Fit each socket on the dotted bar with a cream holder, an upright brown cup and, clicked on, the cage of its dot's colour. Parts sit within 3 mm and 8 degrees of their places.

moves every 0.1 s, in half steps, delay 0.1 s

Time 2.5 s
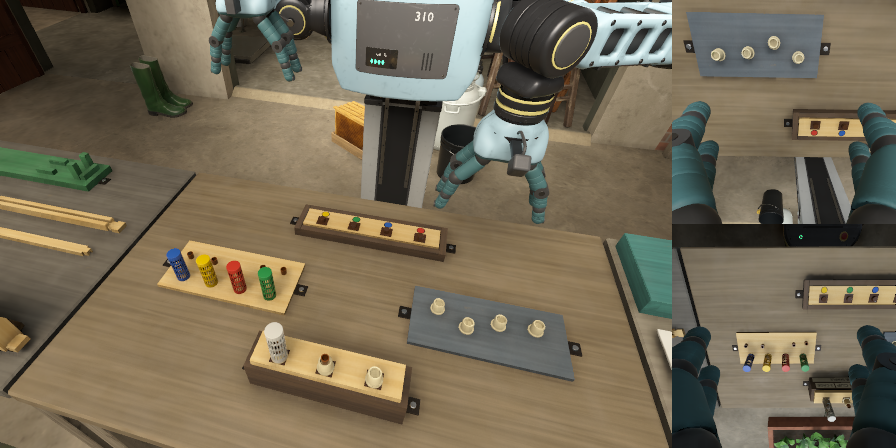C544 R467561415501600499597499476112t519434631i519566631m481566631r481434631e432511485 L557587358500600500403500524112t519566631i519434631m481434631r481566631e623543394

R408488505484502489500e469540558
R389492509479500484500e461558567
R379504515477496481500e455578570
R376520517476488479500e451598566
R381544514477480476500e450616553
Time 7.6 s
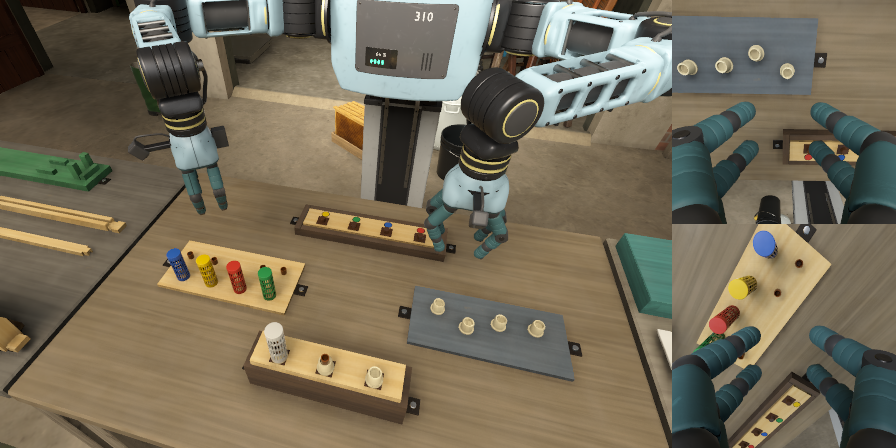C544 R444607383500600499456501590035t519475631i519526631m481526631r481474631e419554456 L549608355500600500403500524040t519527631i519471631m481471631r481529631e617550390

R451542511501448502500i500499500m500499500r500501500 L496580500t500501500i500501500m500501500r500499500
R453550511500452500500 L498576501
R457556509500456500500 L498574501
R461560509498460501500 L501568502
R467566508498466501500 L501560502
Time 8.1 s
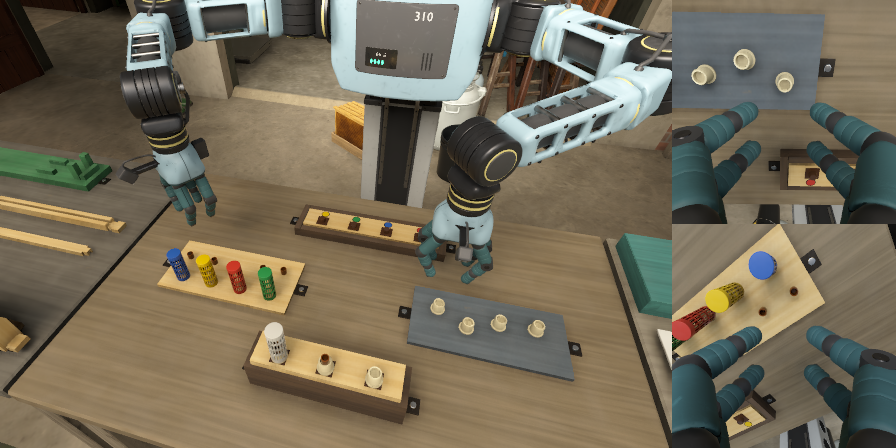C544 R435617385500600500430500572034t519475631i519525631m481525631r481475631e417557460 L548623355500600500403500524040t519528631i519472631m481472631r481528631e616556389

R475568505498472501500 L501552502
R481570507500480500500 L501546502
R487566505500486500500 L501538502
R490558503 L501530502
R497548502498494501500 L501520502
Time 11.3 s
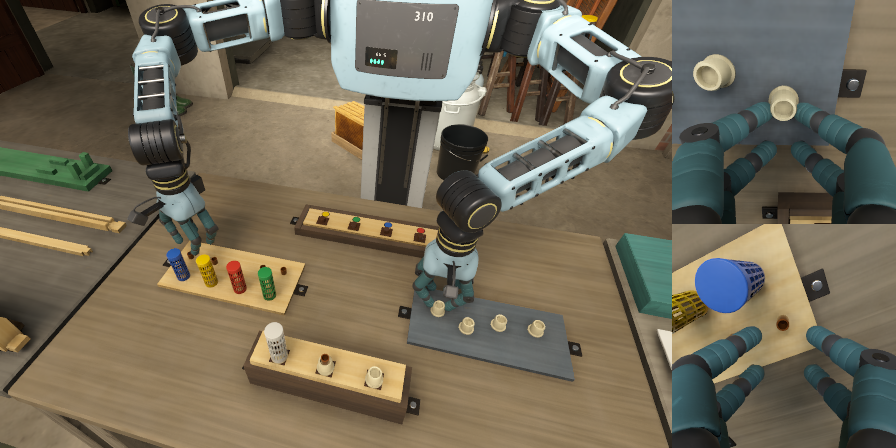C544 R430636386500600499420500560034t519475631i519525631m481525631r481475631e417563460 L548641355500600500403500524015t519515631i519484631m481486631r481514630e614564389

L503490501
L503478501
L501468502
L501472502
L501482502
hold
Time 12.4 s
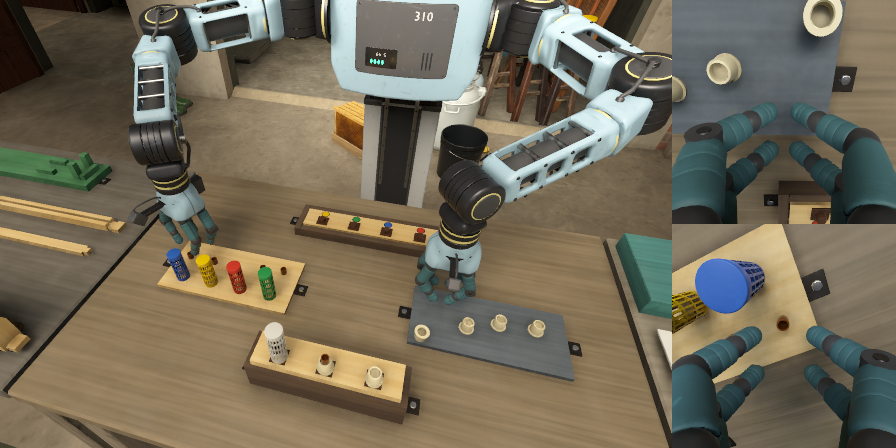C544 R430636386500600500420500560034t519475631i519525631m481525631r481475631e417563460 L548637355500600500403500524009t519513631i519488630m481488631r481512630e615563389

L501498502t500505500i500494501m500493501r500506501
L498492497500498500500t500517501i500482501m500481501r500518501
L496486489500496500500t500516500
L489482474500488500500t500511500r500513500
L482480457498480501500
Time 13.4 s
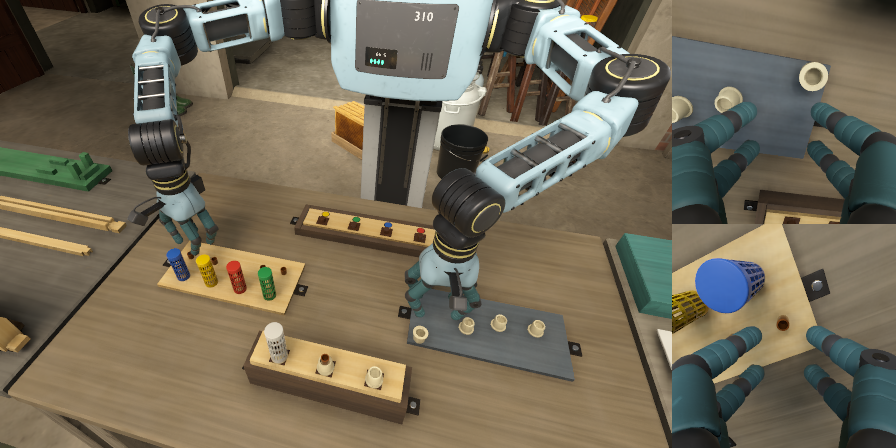C544 R430636386500600499420500560034t519475631i519525631m481525631r481475631e417563460 L543633342500600501400500503042t519529631i519471631m481471632r481529631e602563387

L473506439498464501500
L481510456497474499500
L487512470497482499500
hold
L499506494498494501500
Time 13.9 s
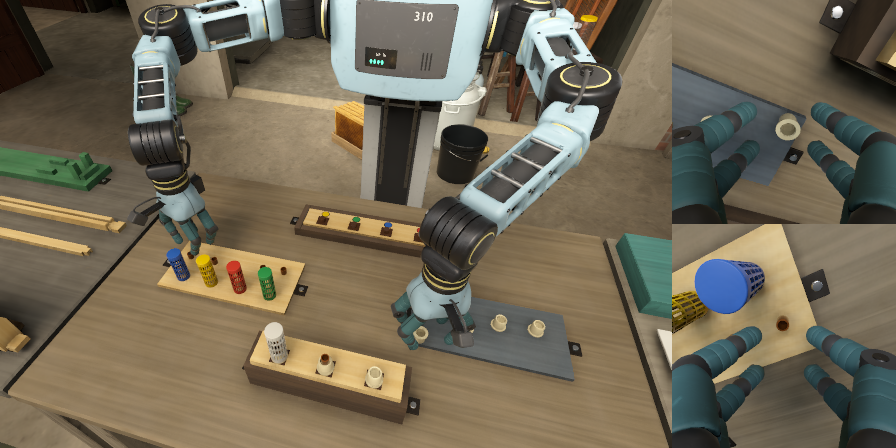C544 R430636386500600499420500560034t519475631i519525631m481525631r481475631e417563460 L538634332500600501401500484042t519529631i519471631m481471632r481529631e589565387

hold
hold
hold
hold
L504512502t500489500i500511500m500512500r500489500
L504524502t500488500i500513500m500513500r500487500
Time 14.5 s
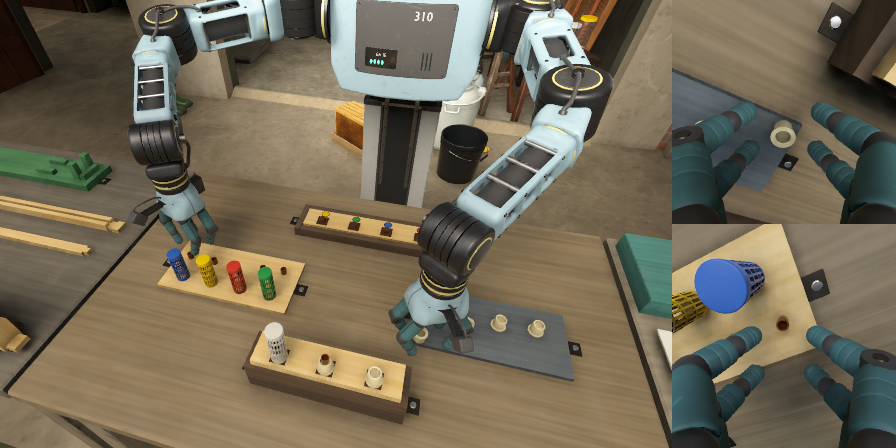C544 R430636386500600499420500560034t519475631i519525631m481525631r481475631e417563460 L537635331500600500402500482041t519529631i519471631m481471632r481529631e589566387

L504532502t500488500i500513500m500513500r500487500
L504534502t500498499i500503499m500504499r500497499
L502528503t500497499i500504498m500505498r500496498
L503524505
L502514503r500495499
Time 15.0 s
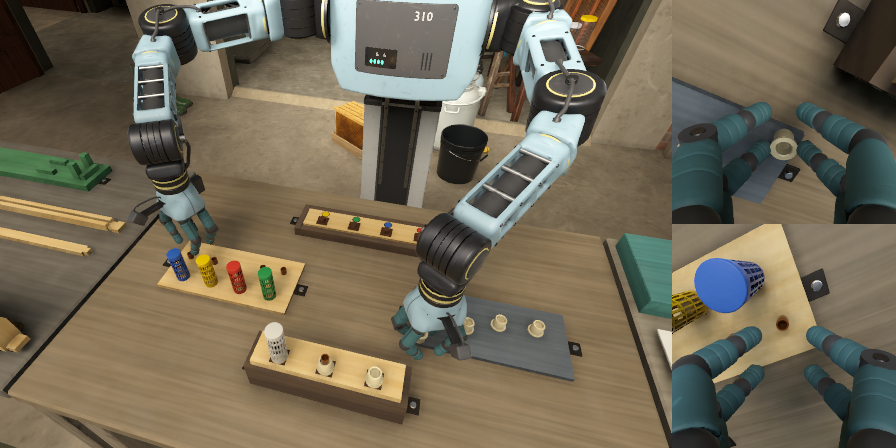C544 R430636386500600499420500560034t519475631i519525631m481525631r481475631e417563460 L537640331500600500402500482018t519517631i519483631m481482631r481519631e588568387

Li500502500
L502502503
hold
hold
hold
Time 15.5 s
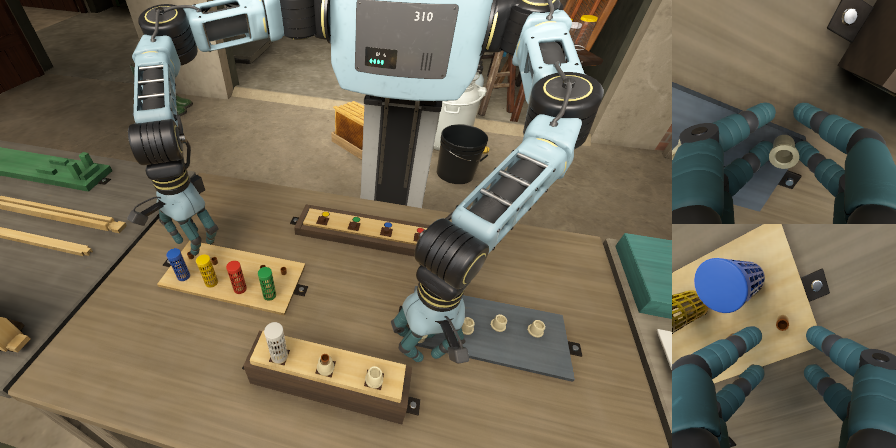C544 R430636386500600499420500560034t519475631i519525631m481525631r481475631e417563460 L537642332500600500402500482013t519515630i519486630m481484630r481517631e587569388

L503496501
L503490501
L503476501
L502468503
L502470503
hold
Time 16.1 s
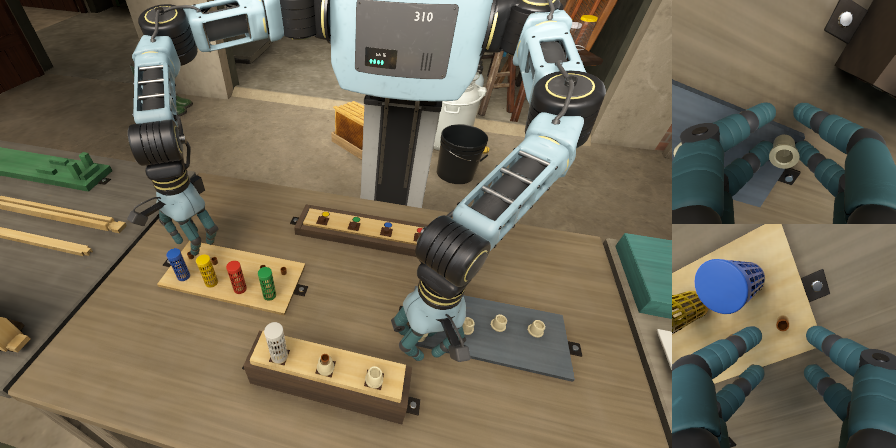C544 R430636386500600500420500560034t519475631i519525631m481525631r481475631e417563460 L537639331500600500402500482013t519515630i519486630m481484630r481517631e588567387

hold
hold
hold
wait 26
L497496506495500499500
L489494513486500496500
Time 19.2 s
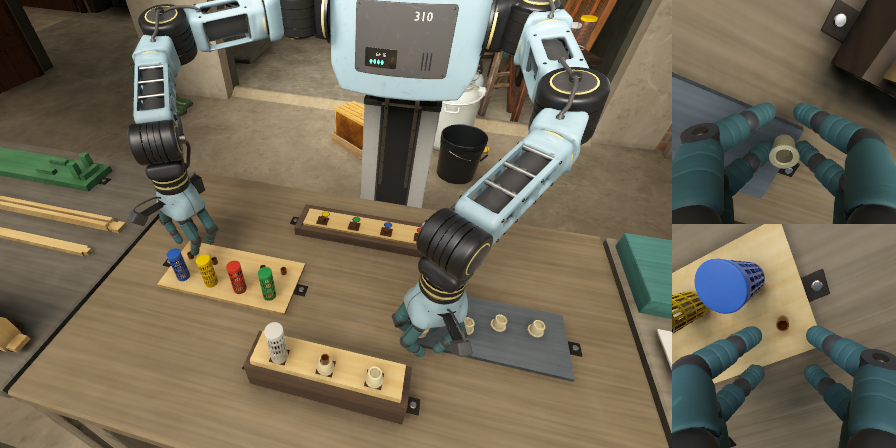C544 R430636386500600499420500560034t519475631i519525631m481525631r481475631e417563460 L537638332500600500402500482013t519515630i519486630m481484630r481517631e589567387

L479492519474500495500
L469490530464500493500e520468495
L461490537455500494500e516466495
L457490541449500493500
L455492542446502490500
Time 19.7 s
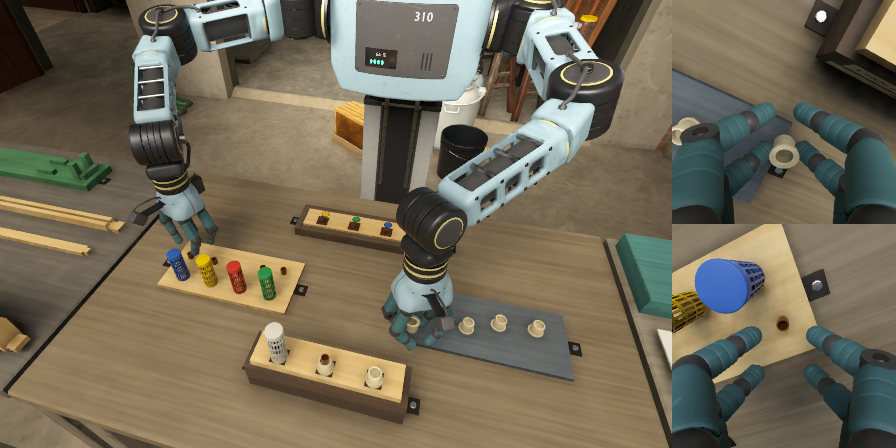C544 R430636386500600500420500560034t519475631i519525631m481525631r481475631e417563460 L532636335504598480402500482013t519515630i519486630m481484630r481517631e593561386

L455494542443502490500
L455494542441500491500
L455496542441500491500
L455500542441500491500
L457502541441500491500
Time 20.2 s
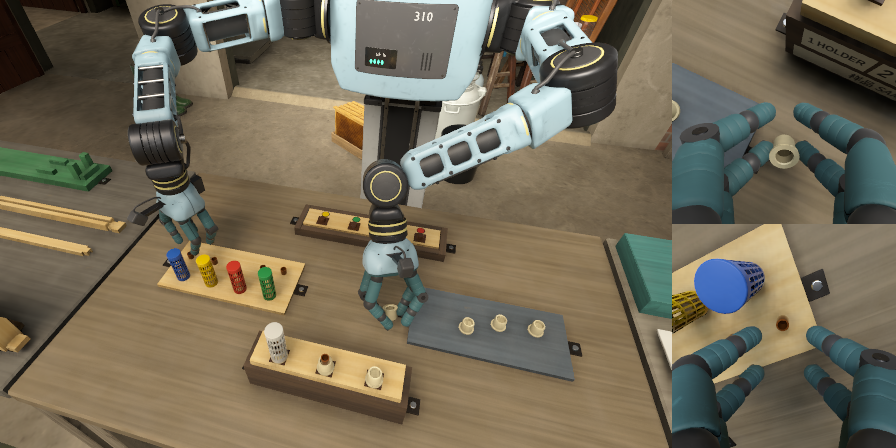C544 R430636386500600500420500560034t519475631i519525631m481525631r481475631e417563460 L524635342511583445402501482013t519515630i519486630m481484630r481517631e585558387

L457504541441500491500
L459506540443500490500
L463510536448500491500
L469512530454500492500
L477514525465502495500
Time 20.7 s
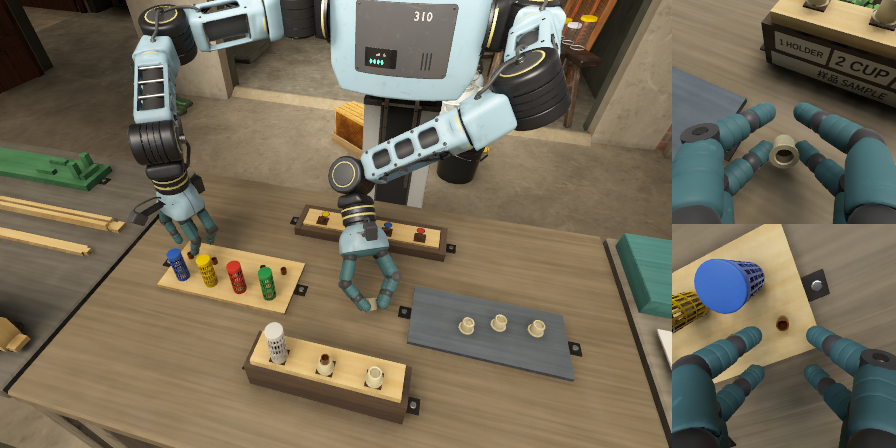C544 R430636386500600500420500560034t519475631i519525631m481525631r481475631e417563460 L516636348515556419402501482013t519515630i519486630m481484630r481517631e570563392

L485516518475500496500
L493516511
L497514506493500500500
L500512504
L501510502
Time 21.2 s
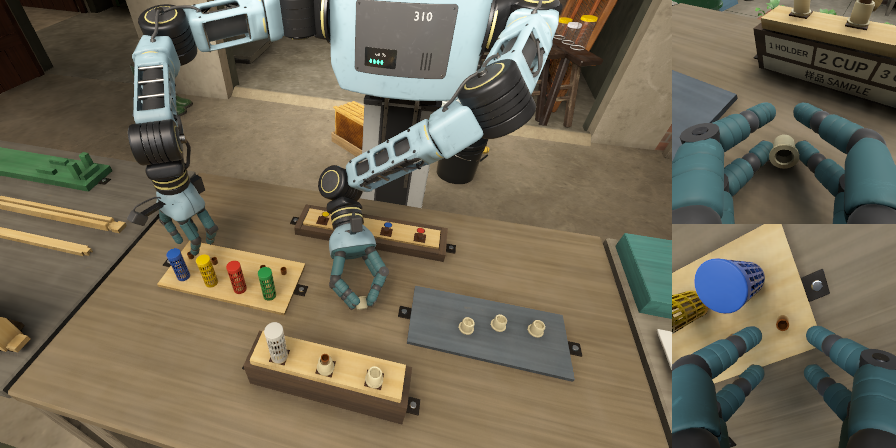C544 R430636386500600499420500560034t519475631i519525631m481525631r481475631e417563460 L513639351516544412402500482013t519515630i519486630m481484630r481517631e564568395

hold
hold
hold
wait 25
Lt500501500i500499500m500501500r500499499
Lt500505501i500494501m500497501r500503500
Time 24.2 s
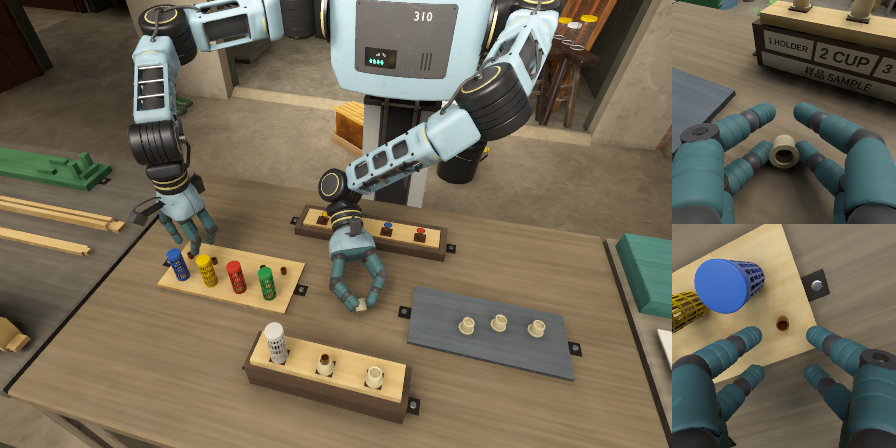C544 R430636386500600499420500560034t519475631i519525631m481525631r481475631e417563460 L513640351516544412402500482013t519515630i519486630m481484630r481517631e564568395

Lt500510501i500490501m500491501r500508500
Lt500510501i500489501m500490501r500509501
Lm500492500
Lr500504500
hold
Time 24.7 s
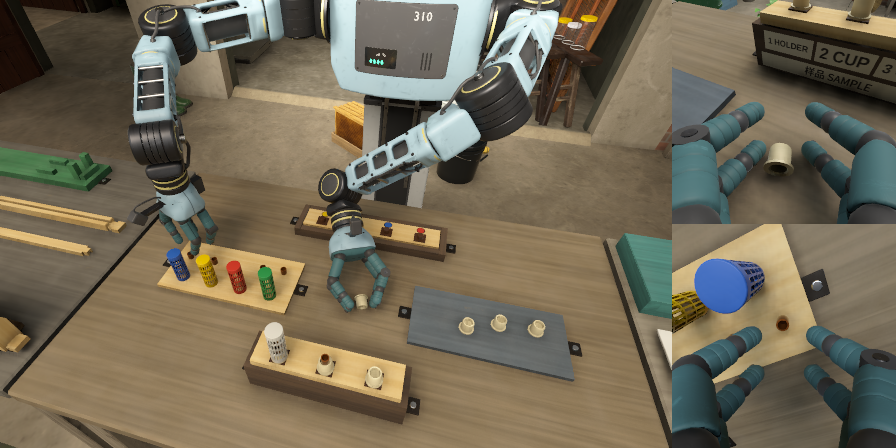C544 R430636386500600499420500560034t519475631i519525631m481525631r481475631e417563460 L513640351516544412402500482034t519525631i519475631m481475631r481525631e564568395

hold
hold
L503498501503500501500
L503498501507500500500
L503496498513500502500
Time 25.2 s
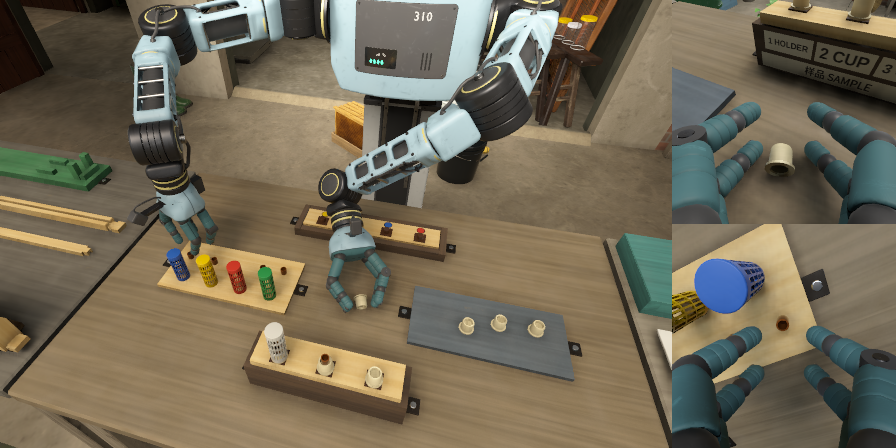C544 R430636386500600499420500560034t519475631i519525631m481525631r481475631e417563460 L513640351516544412402500482036t519526631i519474631m481474631r481526631e564568395

L503496498521500504500
L504496495532500507500
L505496492542500508500
L504496491550500510500
L503496489555500511500
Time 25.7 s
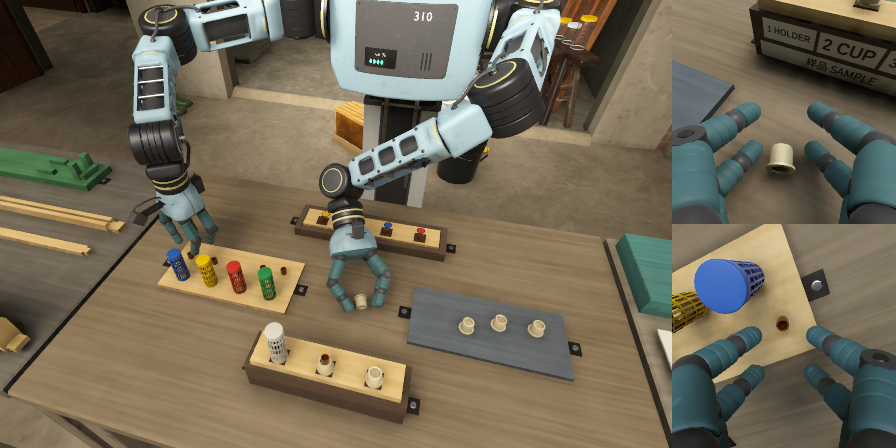C544 R430636386500600499420500560034t519475631i519525631m481525631r481475631e417563460 L513640350515560421402501482036t519526631i519474631m481474631r481526631e570565391

L503496489558500512500
L503498489558500512500
L504500491558502512500
L504502491559502514500
L504504491559500514500
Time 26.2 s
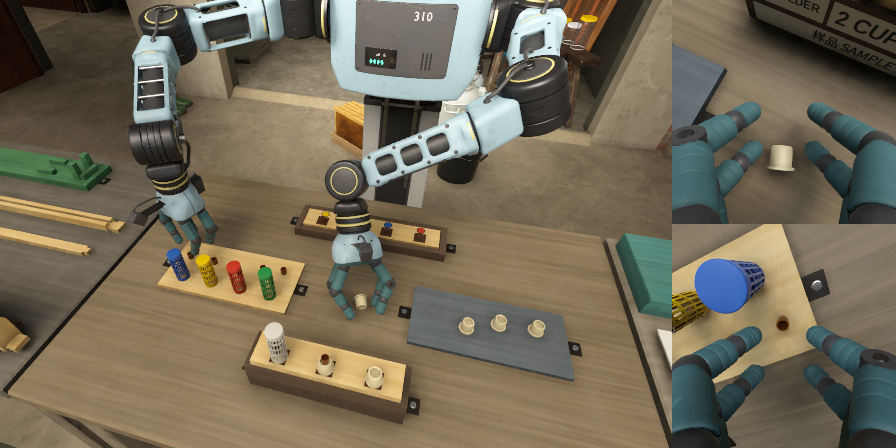C544 R430636386500600499420500560034t519475631i519525631m481525631r481475631e417563460 L513641349510586450402501482036t519526631i519474631m481474631r481526631e578564389

L504506491559500514500
L503508494558500512500
L503508494555500511500
L502508496550500510500
L503508498540500509500
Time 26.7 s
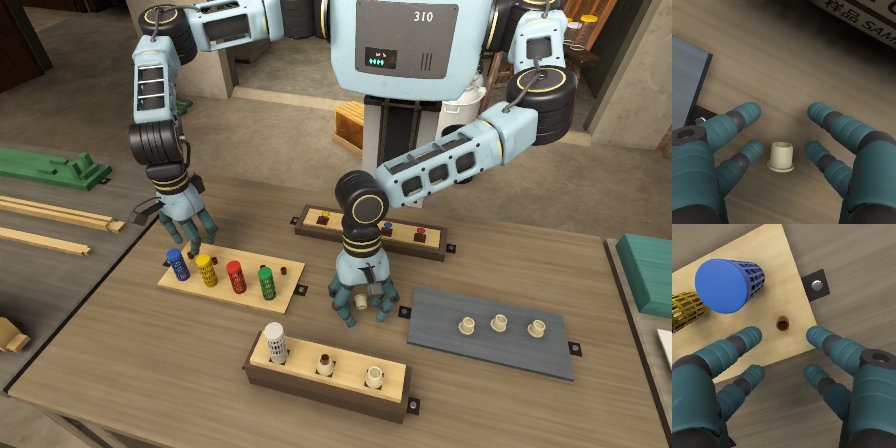C544 R430636386500600499420500560034t519475631i519525631m481525631r481475631e417563460 L513642348503599486402500482036t519526631i519474631m481474631r481526631e577568390

L504506500530500508500
L504504502519500505500
hold
hold
hold
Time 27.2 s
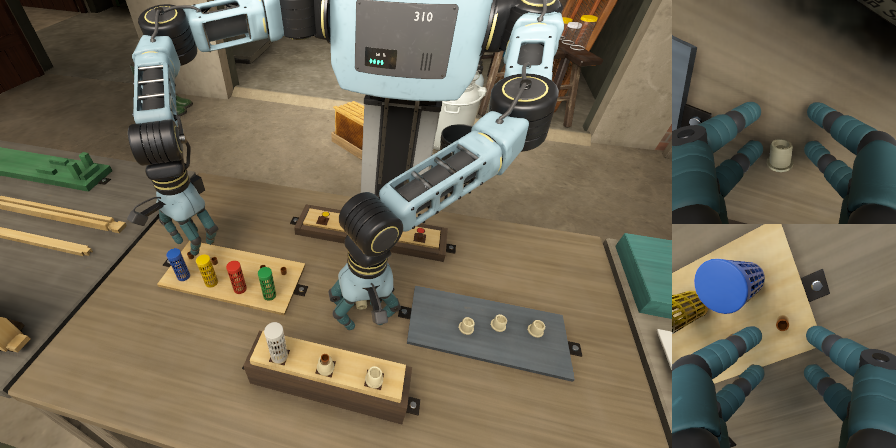C544 R430636386500600499420500560034t519475631i519525631m481525631r481475631e417563460 L513644348499600503402500482036t519526631i519474631m481474631r481526631e574571391

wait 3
L503500505500506500500t500493500i500506500m500506500r500494500
L502502508500512500500t500487500i500512500m500512500r500488500
L503502510500514500500i500512500m500512500r500488500
L503502510500514500500t500497499i500504499m500504499r500496499
Lt500497499i500504499m500504499r500496499
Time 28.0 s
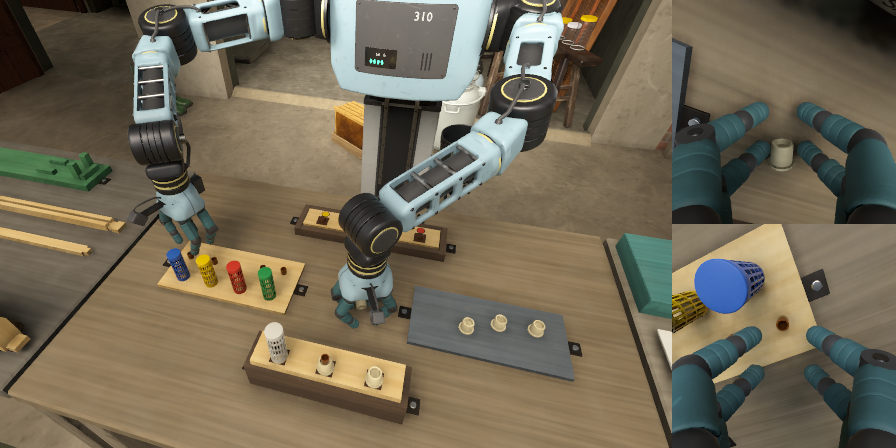C544 R430636386500600499420500560034t519475631i519525631m481525631r481475631e417563460 L513644348500600503401500487015t519515631i519484631m481483631r481517631e574571391

hold
Li500503499m500504499r500496499
hold
Lt500499500
L504498502i500501500
L504494502
L504490502
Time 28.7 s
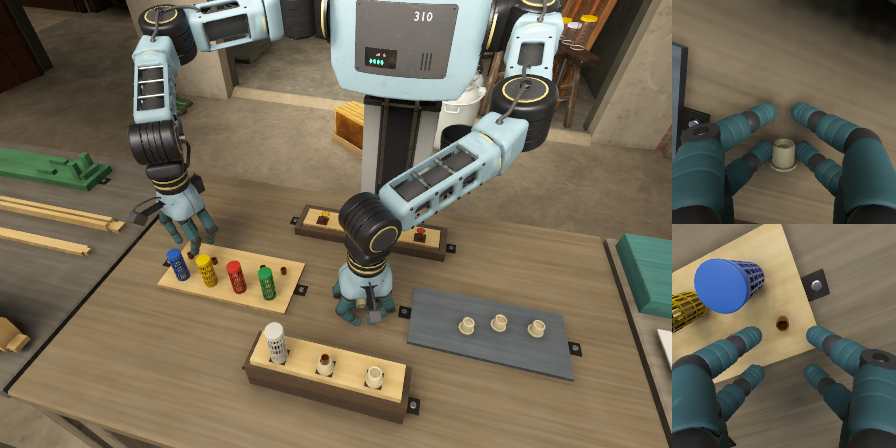C544 R430636386500600499420500560034t519475631i519525631m481525631r481475631e417563460 L513644349500600504400500490010t519513630i519487630m481483631r481517631e574571391

L504482502
L502478503
L501480502
hold
hold
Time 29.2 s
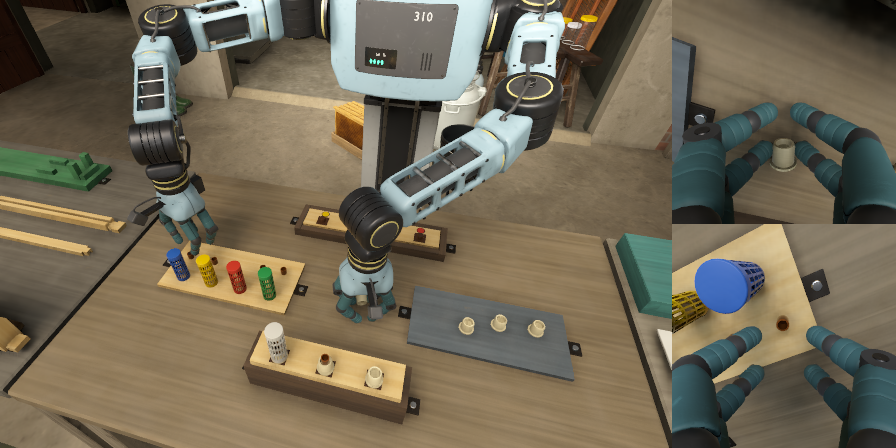C544 R430636386500600499420500560034t519475631i519525631m481525631r481475631e417563460 L513641349500600503400500490009t519512630i519487630m481483631r481517631e575570390

hold
hold
L504498502493500500500
L503496505483498498500
L503492505470498497500
L502490508459498497500
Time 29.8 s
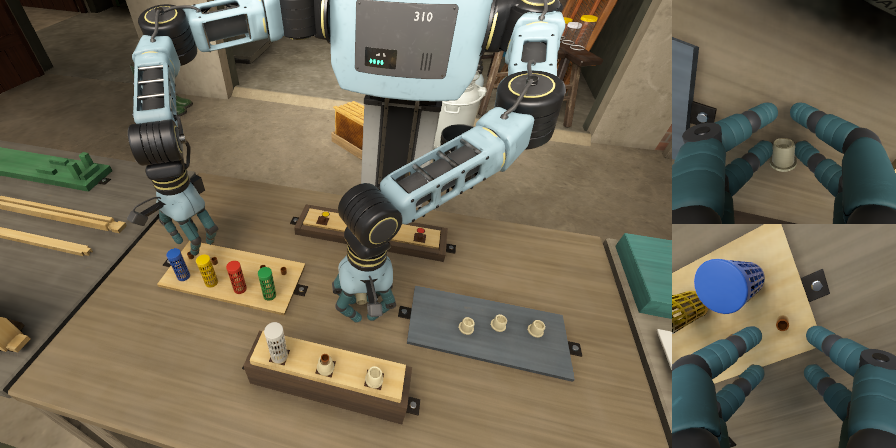C544 R430636386500600500420500560034t519475631i519525631m481525631r481475631e417563460 L513641349500600499401500490009t519512630i519487630m481483631r481517631e577568389

L502488511446498495500
L502488511439496494500
L502488511433496493500
L500490512433496493500
L501494513432496491500
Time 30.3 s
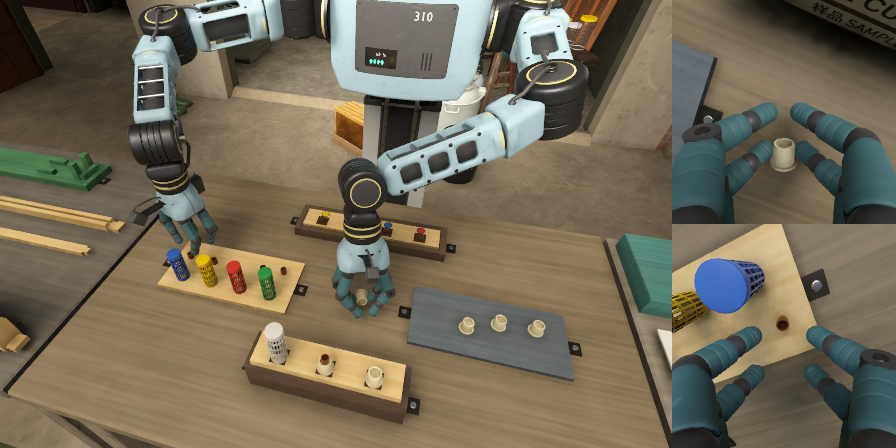C544 R430636386500600500420500560034t519475631i519525631m481525631r481475631e417563460 L514639349505593463401500487009t519512630i519487630m481483631r481517631e581562388

L499496514432496491500
L501496513431496489500
L499496514431496489500
L499498514431496489500
L498500513431496489500
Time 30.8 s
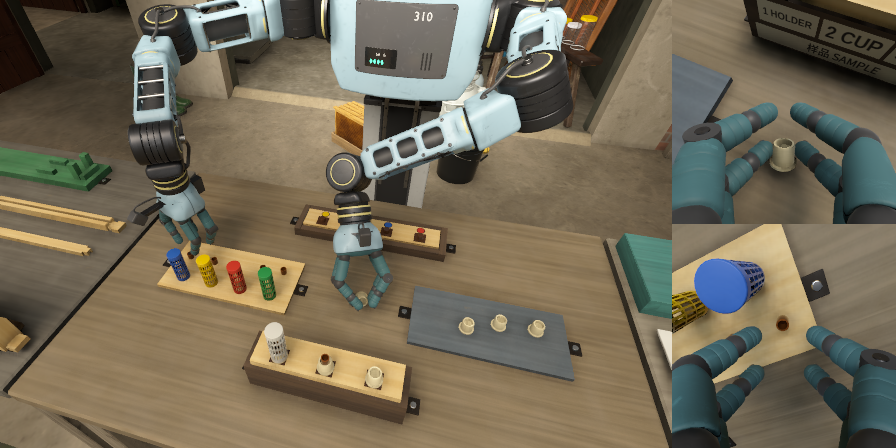C544 R430636386500600500420500560034t519475631i519525631m481525631r481475631e417563460 L514637351512567426401501485009t519512630i519487630m481483631r481517631e572563391

L498502513437496491500
L497502511447498492500
L499502510459498494500
L500502507470498497500
L501504506482500497500
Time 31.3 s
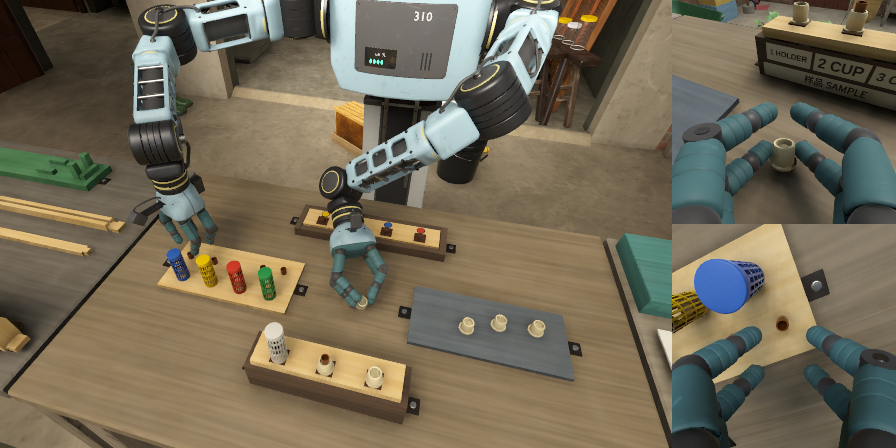C544 R430636386500600499420500560034t519475631i519525631m481525631r481475631e417563460 L513637352517535408402500482009t519512630i519487630m481483631r481517631e562570396

L502506503490500499500
hold
L503504501
hold
hold
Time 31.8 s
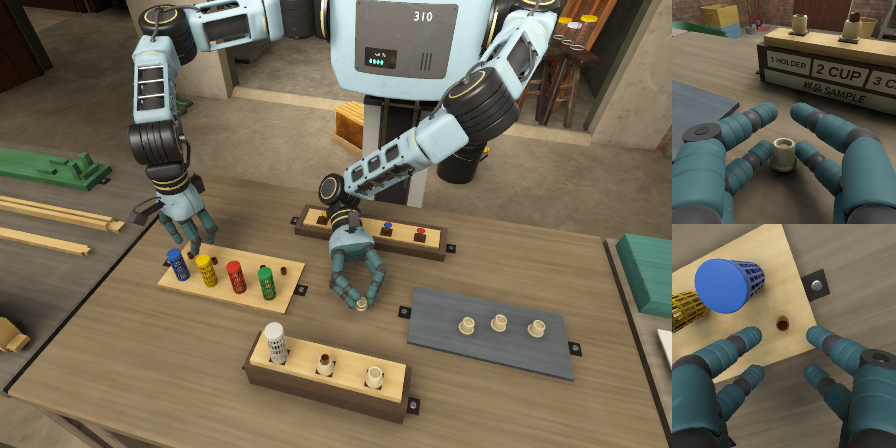C544 R430636386500600499420500560034t519475631i519525631m481525631r481475631e417563460 L513638352517529406402500482009t519512630i519487630m481483631r481517631e561571397

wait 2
Lt500504501i500496501m500500499r500500499
Lt500511501i500490501m500494500r500507500
Lt500515500i500486501m500489500r500511500
Lt500512500i500488501
Li500492500
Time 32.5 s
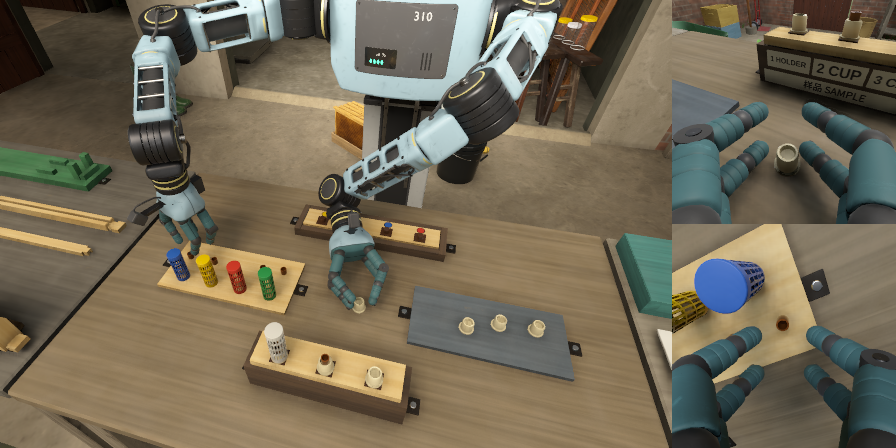C544 R430636386500600499420500560034t519475631i519525631m481525631r481475631e417563460 L513638352517529406402500482034t519526631i519476631m481475631r481525631e561571397

hold
hold
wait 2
L501496502503500501500
L503496501507500500500
L503492501511500503500
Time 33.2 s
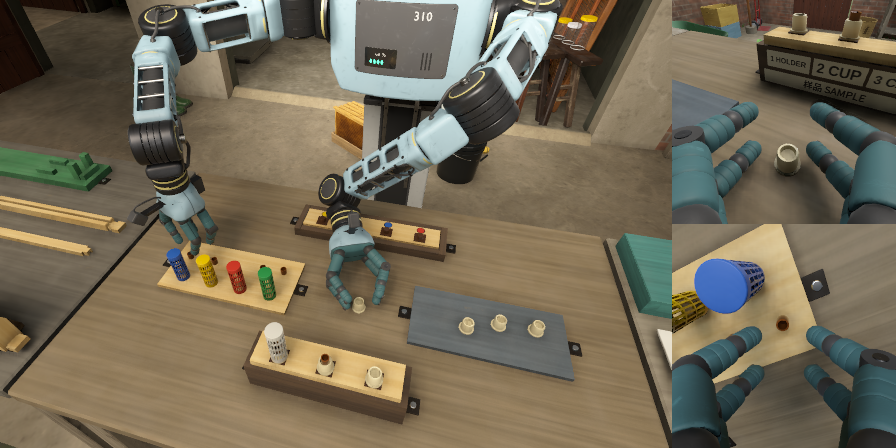C544 R430636386500600499420500560034t519475631i519525631m481525631r481475631e417563460 L513638352517530406402500482040t519528631i519472631m481472631r481528631e561571397

L503492501516500504500
L502488499524500505500
L503486498536502507500
L504484500548504507500
L507484500559508509500
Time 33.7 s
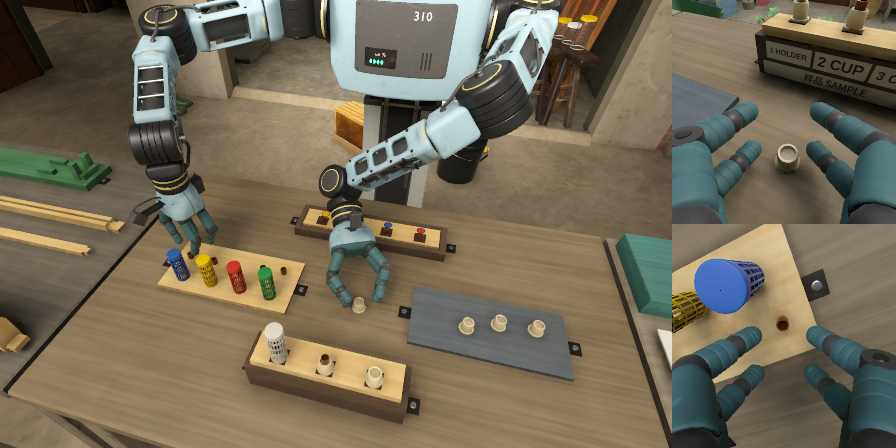C544 R430636386500600499420500560034t519475631i519525631m481525631r481475631e417563460 L513637352515547413401501483040t519528631i519472631m481472631r481528631e566566393

L506484503569514511500
L505486504573518510500
L504486507575522509500
L505490509576526507500
L503494510575530505500
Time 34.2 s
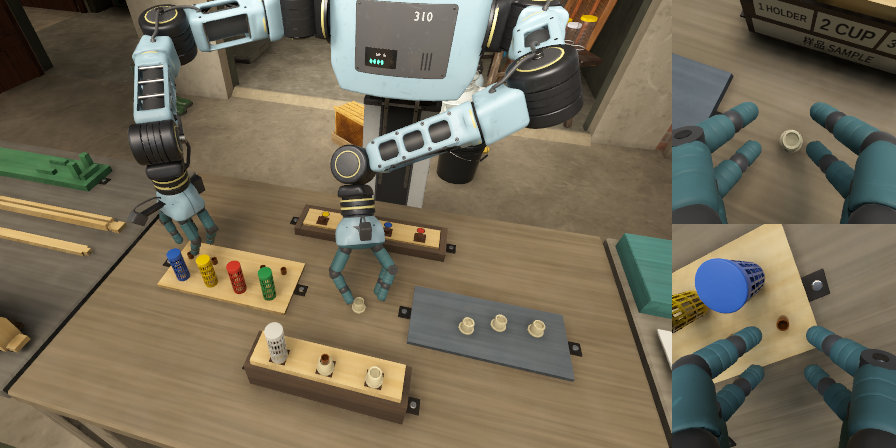C544 R430636386500600499420500560034t519475631i519525631m481525631r481475631e417563460 L514636353505582443400502494040t519528631i519472631m481472631r481528631e581559388

L504498511575532502500
L504502514574534500500
L502504515568532497500
L502506515558530496500
L501506513544524495500
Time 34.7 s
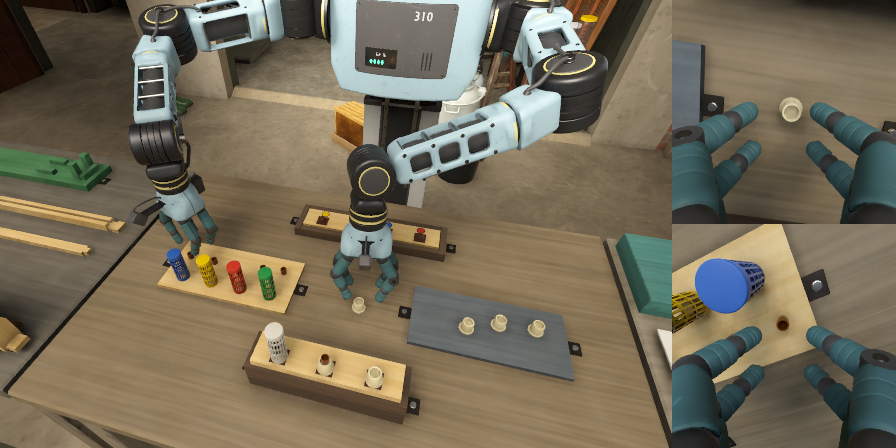C544 R430636386500600499420500560034t519475631i519525631m481525631r481475631e417563460 L514636356499599486401501515040t519528631i519472631m481472631r481528631e585562387

L502504511530518496500
L502502508518512499500
L503500505509506499500
hold
hold
